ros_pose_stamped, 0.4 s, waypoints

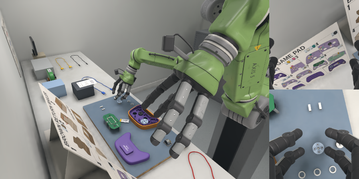R 556 -251 84, 51 11 -85, 22 -98 0, 36, tips 18 -26 147, 18 26 147, -18 26 147, -18 -25 147. L 554 361 401, 64 12 -76, -16 -94 -29, 126, tips 18 74 147, 18 -74 147, -18 -74 147, -18 74 147. Base. Camera 654 596 622, -19 -84 -51, -98 22 0
right_pose: {position: {x: 0.5564, y: -0.2511, z: 0.0836}, orientation: {x: -0.957, y: -0.104, z: -0.268, w: 0.030}}
right_gripper: {position: 0.0362}
right_thumb: {thumb_x: 0.0184, thumb_y: -0.0262, thumb_z: 0.1467}
right_index: {index_x: 0.0184, index_y: 0.0260, index_z: 0.1465}
right_middle: {middle_x: -0.0184, middle_y: 0.0259, middle_z: 0.1468}
right_ring: {ring_x: -0.0184, ring_y: -0.0254, ring_z: 0.1466}
left_pose: {position: {x: 0.5538, y: 0.3605, z: 0.4010}, orientation: {x: -0.929, y: 0.126, z: -0.330, w: 0.110}}
left_gripper: {position: 0.1261}
left_thumb: {thumb_x: 0.0184, thumb_y: 0.0740, thumb_z: 0.1466}
left_index: {index_x: 0.0184, index_y: -0.0741, index_z: 0.1465}
left_middle: {middle_x: -0.0184, middle_y: -0.0741, middle_z: 0.1465}
left_ring: {ring_x: -0.0184, ring_y: 0.0741, ring_z: 0.1465}
base: {forward: 0.0000, left: 0.0000, turn_left: 0.000}

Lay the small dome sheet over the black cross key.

right_pose: {position: {x: 0.5567, y: -0.2623, z: 0.0681}, orientation: {x: -0.954, y: -0.100, z: -0.281, w: 0.027}}
right_gripper: {position: 0.0358}
right_thumb: {thumb_x: 0.0184, thumb_y: -0.0258, thumb_z: 0.1468}
right_index: {index_x: 0.0184, index_y: 0.0261, index_z: 0.1465}
right_middle: {middle_x: -0.0184, middle_y: 0.0262, middle_z: 0.1469}
right_ring: {ring_x: -0.0184, ring_y: -0.0250, ring_z: 0.1464}
left_pose: {position: {x: 0.5540, y: 0.3606, z: 0.4008}, orientation: {x: -0.929, y: 0.126, z: -0.330, w: 0.110}}
base: {forward: 0.0000, left: -0.0003, turn_left: 0.000}
